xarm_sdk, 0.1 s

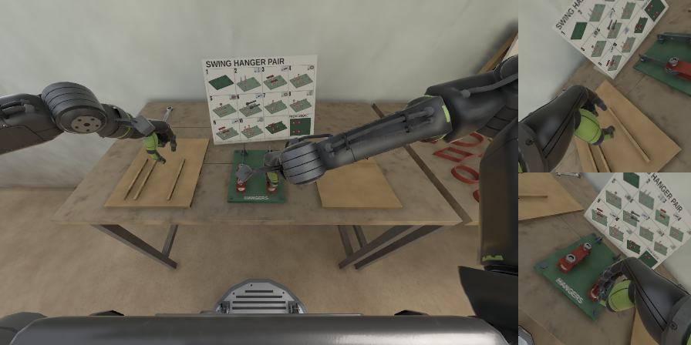R 411 -37 53, 4 0 -100, 98 21 4, 11, tips 15 35 124, 24 59 125, 6 62 126, -10 41 62, -21 40 56. L 466 267 114, 0 0 -100, -97 26 0, 22, tips 15 -21 124, 15 -72 125, 7 -44 74, -10 -40 66, -21 -39 59. Base. Head 0 50. Camera 99 1 464, 64 0 -77, 0 -100 0
right.set_servo_cartesian([410.7, -37.5, 53.1, 177.9, 0.2, 101.9])
right.set_gripper_position(95)
right.move_thumb(14.8, 34.8, 123.7)
right.move_index(23.6, 59.2, 124.9)
right.move_middle(6.0, 61.9, 125.6)
right.move_ring(-9.9, 40.8, 61.7)
right.move_little(-21.4, 40.0, 56.0)
left.set_servo_cartesian([465.9, 266.9, 113.5, 179.9, 0.1, -104.9])
left.set_gripper_position(191)
left.move_thumb(14.7, -21.2, 124.0)
left.move_index(15.2, -71.9, 125.2)
left.move_middle(6.7, -43.6, 74.1)
left.move_ring(-9.9, -40.3, 66.3)
left.move_little(-21.1, -38.9, 59.4)
base.move(0.0, 0.0, 0.0)
head.move(0.0, 49.9)

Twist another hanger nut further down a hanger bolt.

right.set_servo_cartesian([411.5, -36.7, 52.2, 178.0, 0.8, 78.4])
right.set_gripper_position(0)
right.move_thumb(15.4, 40.1, 122.5)
right.move_index(22.7, 56.6, 124.7)
right.move_middle(5.9, 58.2, 124.4)
right.move_ring(-9.9, 41.8, 59.5)
right.move_little(-21.1, 39.9, 53.7)
left.set_servo_cartesian([465.6, 267.5, 113.4, 179.9, 0.0, -104.9])
left.set_gripper_position(188)
left.move_thumb(14.6, -20.9, 124.0)
left.move_index(15.2, -71.8, 125.2)
left.move_middle(6.6, -43.7, 73.6)
left.move_ring(-9.9, -40.4, 66.3)
left.move_little(-20.9, -38.8, 59.4)
base.move(-0.1, 0.1, 0.0)
